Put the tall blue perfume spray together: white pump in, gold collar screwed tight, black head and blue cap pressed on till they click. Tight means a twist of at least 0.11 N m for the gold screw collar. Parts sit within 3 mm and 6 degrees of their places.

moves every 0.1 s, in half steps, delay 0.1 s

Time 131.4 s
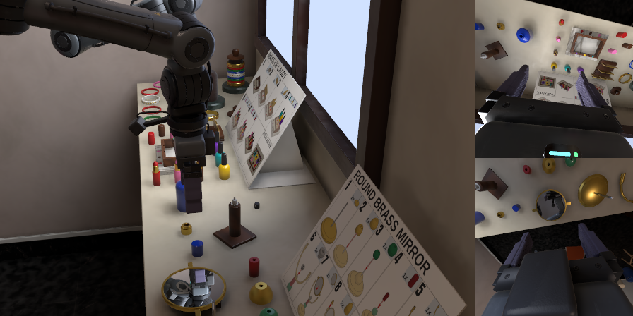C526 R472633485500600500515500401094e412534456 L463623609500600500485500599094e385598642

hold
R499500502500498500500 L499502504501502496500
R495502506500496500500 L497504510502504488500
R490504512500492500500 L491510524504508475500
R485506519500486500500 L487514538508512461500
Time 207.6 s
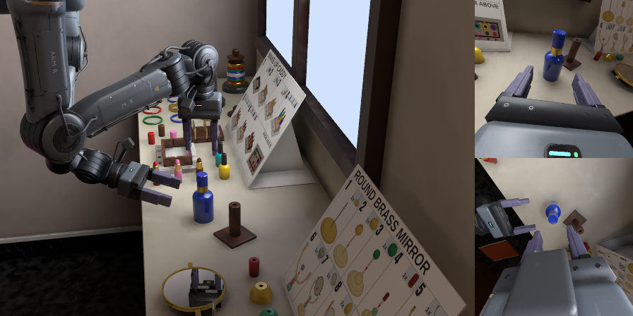C526 R472645563500600500600500493050e408606501 L455677566595525484483500401078e382605626

hold
hold
hold
hold
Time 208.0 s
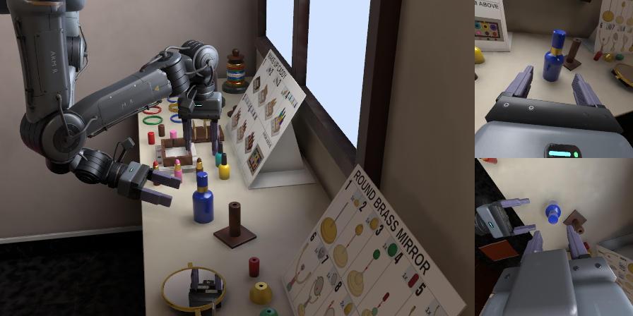C526 R472645563500600500600500493050e408606501 L455677566595525484483500401078e382605626

done
